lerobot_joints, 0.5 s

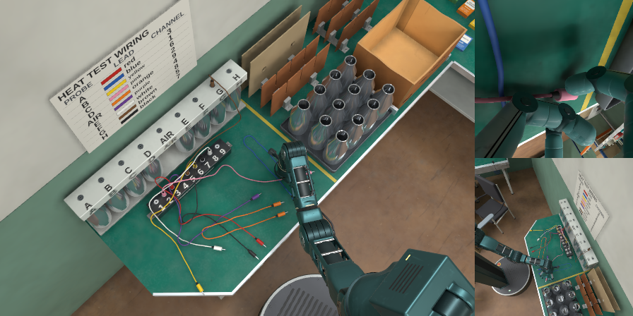R joints 45 36 68 7 -103 92, 375 -395 -1, -39 -38 -84, -60 -58 55, 31, tips 0 29 104, 18 11 137, -18 11 137. Torso joints 588. Base. Camera 283 219 1505, 20 -33 -92, -85 -53 1
{"j1.pos": 45.4, "j2.pos": 35.5, "j3.pos": 67.6, "j4.pos": 7.0, "j5.pos": -103.1, "j6.pos": 92.1, "grip.pos": 21, "thumb_x.pos": 0.0, "thumb_y.pos": 28.8, "thumb_z.pos": 104.4, "index_x.pos": 18.5, "index_y.pos": 10.7, "index_z.pos": 136.7, "middle_x.pos": -18.3, "middle_y.pos": 10.6, "middle_z.pos": 136.5, "t1.pos": 588.4, "forward.pos": 0.0, "left.pos": 0.0, "turn_left.pos": 0.0}

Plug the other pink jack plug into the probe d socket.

{"j1.pos": 45.4, "j2.pos": 35.4, "j3.pos": 67.4, "j4.pos": 7.0, "j5.pos": -102.8, "j6.pos": 91.5, "grip.pos": 14, "thumb_x.pos": 0.0, "thumb_y.pos": 29.8, "thumb_z.pos": 106.1, "index_x.pos": 11.5, "index_y.pos": 6.7, "index_z.pos": 138.7, "middle_x.pos": -11.3, "middle_y.pos": 6.6, "middle_z.pos": 138.5, "t1.pos": 588.4, "forward.pos": 0.0, "left.pos": 0.0, "turn_left.pos": 0.0}
